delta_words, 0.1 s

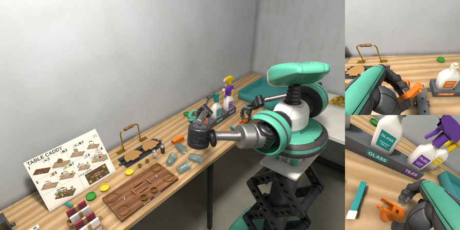R 475 1022 1539, 0 100 0, -40 0 92, 46, tips 15 15 124, 23 77 126, 6 77 125, -10 40 66, -21 39 60. L 97 847 1295, 26 84 47, 87 0 -48, 9, tips 15 -31 124, 24 -55 126, 6 -56 125, -10 -43 56, -22 -42 51. Base. Camera 1100, -4 52 85, 100 7 0

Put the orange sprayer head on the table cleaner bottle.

R down 17 close 8t500504500i500494500m500495500r500500500l500500500 L right 0 close 9t502488497i498508497m500506497r500500500l501501500 B500500500
